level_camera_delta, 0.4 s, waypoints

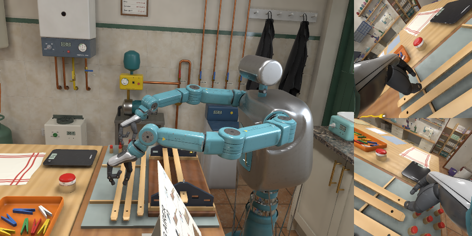R -209 564 1315, 2 94 -35, -100 -1 -8, 14, tips 15 27 124, 16 68 125, 6 44 74. L -179 564 947, -1 100 0, 100 1 8, 14, tips 15 -26 124, 16 -68 126, 6 -43 74. Base. Camera 1516, 2 31 95, 100 -6 0

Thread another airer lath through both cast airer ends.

R497503500500500499499t500501500i500500500m500500500 L497503500500500499499t500500500i500500499m500500501 B503500500
